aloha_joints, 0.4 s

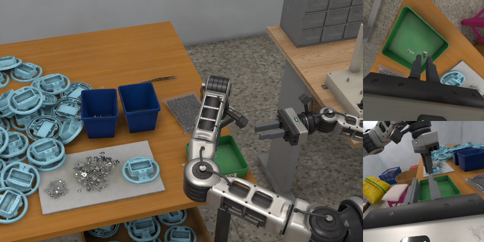R joints 64 12 -70 75 -38 33 -79, 489 173 133, 0 100 0, 100 0 0, 23. L joints 96 51 -85 81 92 -100 55, 507 314 104, 1 1 -100, -42 91 0, 12. Torso joints 220. Camera -650 806 1304, 71 -24 -66, -30 -95 3
[1.683, 0.889, -1.477, 1.421, 1.604, -1.753, 0.969, 0.11, 1.119, 0.214, -1.220, 1.318, -0.655, 0.579, -1.377, 0.21, 0.220]

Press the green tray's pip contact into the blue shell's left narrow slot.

[1.714, 0.891, -1.463, 1.447, 1.630, -1.797, 1.519, 0.07, 1.137, 0.076, -1.233, 1.199, -0.674, 0.552, -1.386, 0.21, 0.220]
